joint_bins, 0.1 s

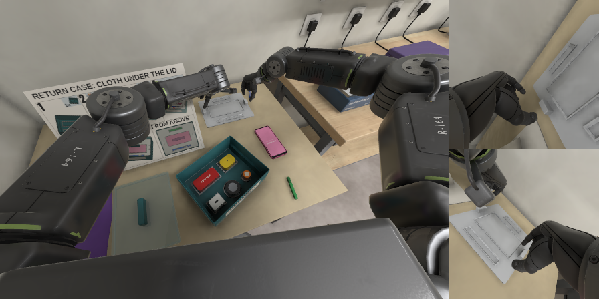R joints 95 38 -110 76 95 -37 15, 653 -169 919, -4 9 -100, 91 42 0, 21, tips 13 16 105, 13 62 105, 6 36 62, -8 33 55, -18 33 50. L joints 84 -3 -102 50 48 -76 71, 675 17 890, 2 28 -96, -98 -20 -8, 28, tips 13 -11 104, 13 -67 105, 5 -37 62, -9 -34 56, -18 -33 50. Torso joints 694. Base. Camera 125 -10 1351, 54 -7 -84, -12 -99 0

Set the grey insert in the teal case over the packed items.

123 118 130 108 130 126 130 67 128 128 128 128 128 128 128 128 128 128 128 128 128 128 128 128 128 128 128 128 128 128 89 128 128 128 128 128 128 128 128 128 128 128 128 128 128 128 128 128 128 128
